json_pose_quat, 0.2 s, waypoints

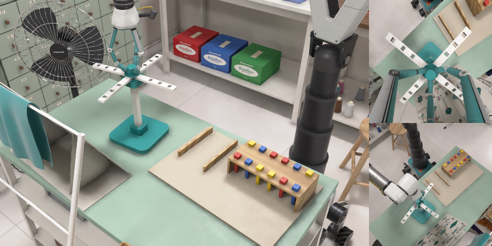R 618 -347 277, 0 0 -100, 88 48 0, 25, tips 0 -18 199, 16 9 199, -17 9 199. Base. Camera 1234 598 907, -52 -60 -61, -74 67 -2
{"arm": {"position": [0.618, -0.347, 0.277], "rotation": [0.002, -0.511, -0.859, -0.001], "gripper": 0.025, "thumb": [0.000, -0.018, 0.199], "index": [0.016, 0.009, 0.199], "middle": [-0.017, 0.009, 0.199]}, "base": [0.000, 0.000, 0.000]}

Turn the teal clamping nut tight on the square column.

{"arm": {"position": [0.619, -0.347, 0.278], "rotation": [-0.002, -0.325, -0.946, -0.001], "gripper": 0.026, "thumb": [0.000, -0.019, 0.198], "index": [0.017, 0.009, 0.199], "middle": [-0.018, 0.009, 0.199]}}
